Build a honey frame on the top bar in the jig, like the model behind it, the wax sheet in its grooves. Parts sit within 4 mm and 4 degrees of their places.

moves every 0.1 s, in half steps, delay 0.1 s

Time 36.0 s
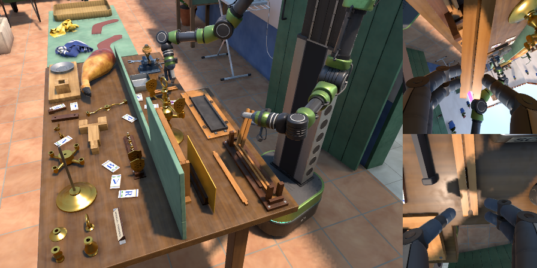C538 R456721654499600502460498592043t500470646i512530647m488530647e531642650 L550686510468551580410458491027t500525644i512481646m488481646e635654535

L494504491540492482500
L495504494540492482500
L494504498540492482500
L491506506540494482500
L488506514539494483500
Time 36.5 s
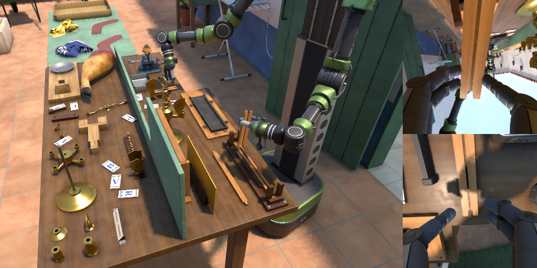C538 R456721654499600502460498592043t500470646i512530647m488530647e531642650 L548687508469529591406476476027t500525644i512481646m488481646e631653530

L486508527538496485500
L483508537536496487500
L484506540531498490500
L488504534523498492500
L493502520512498496500
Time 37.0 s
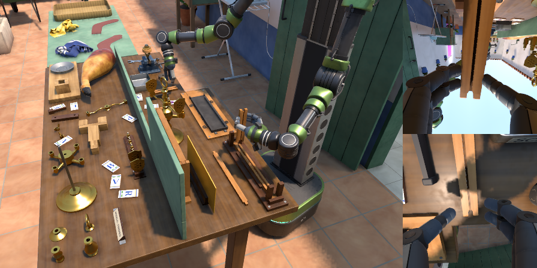C538 R456721654499600502460498592043t500470646i512530647m488530647e531642650 L544688514468506595405495468027t500525644i512481646m488481646e629652529

hold
hold
L504500501500500500500
hold
R503500500 L503502502
R504518501500502500500 L499514509503500500500
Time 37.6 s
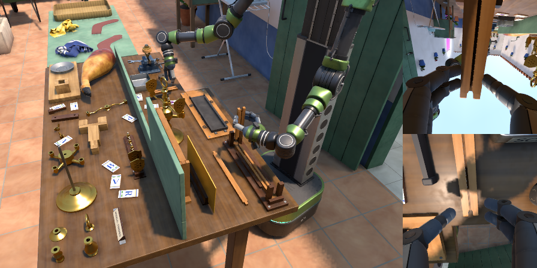C538 R456721654499600502460498592043t500470646i512530647m488530647e531642650 L543689517468501595405499468027t500525644i512481646m488481646e629652530

R504538501 L496528517506502502500
R504548501 L497538515
R503546500 L497538510
R503540500 L500536503
R503532500t500504500i500495500m500495500 L502530501500500500500
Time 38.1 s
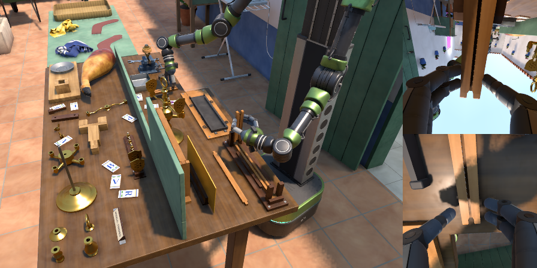C538 R456729654500600502461498592043t500470646i512530647m488530647e528640650 L542695519468498595405499468027t500525644i512481646m488481646e626651527

R503522500t500505500i500494500m500494500 L503526500
R503508500t500505500i500494500m500494500 L504524501
Rt500505500i500494500m500494500 L503524500498500499500
Rt500505500i500494500m500494500 L503524500496500499500
Rt500502500i500494500m500494500
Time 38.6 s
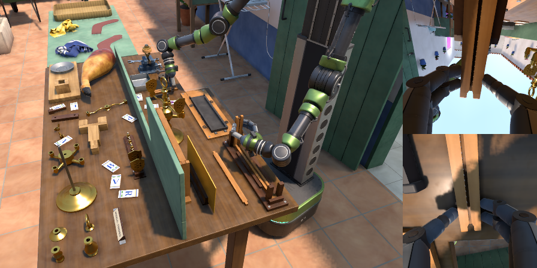C538 R456732654499600502461498592031t500474646i512523647m488523647e525637651 L542701519468498595405499468027t500525644i512481646m488481646e622649523

Rt500505498i500495498m500496498 L502506501
Rt500515495i500489496m500489496
Rt500525490i500483493m500483493
Rt500527489i500481493m500481493
R503496500i500481492 Lt500483495i500516494m500516494
